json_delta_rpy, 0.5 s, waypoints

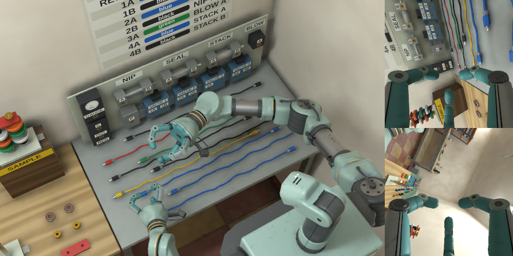R 478 165 414, -33 94 5, 7 -3 100, 41, tips 0 -29 132, 25 14 132, -24 14 132. L 505 208 149, 90 -23 -38, -43 -25 -87, 41, tips 0 29 133, 25 -14 133, -25 -14 133. Base. Camera -188 417 1761, 45 -24 -86, -49 -87 -1

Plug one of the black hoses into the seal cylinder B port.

{"right": {"position": {"x": 92.6, "y": -98.3, "z": -157.9}, "rotation": {"roll": 4.0, "pitch": 1.6, "yaw": -35.1}, "thumb": {"thumb_x": 0.0, "thumb_y": -0.1, "thumb_z": 0.0}, "index": {"index_x": 0.3, "index_y": 0.1, "index_z": 0.1}, "middle": {"middle_x": -0.3, "middle_y": 0.1, "middle_z": 0.1}}, "left": {"position": {"x": -0.2, "y": -0.3, "z": 0.1}, "thumb": {"thumb_x": 0.0, "thumb_y": -0.1, "thumb_z": 0.9}, "index": {"index_x": 0.3, "index_y": -0.1, "index_z": 0.1}, "middle": {"middle_x": -0.3, "middle_y": -0.1, "middle_z": 0.1}}, "base": {"forward": 0.0, "left": -0.2, "turn_left": 0.0}}
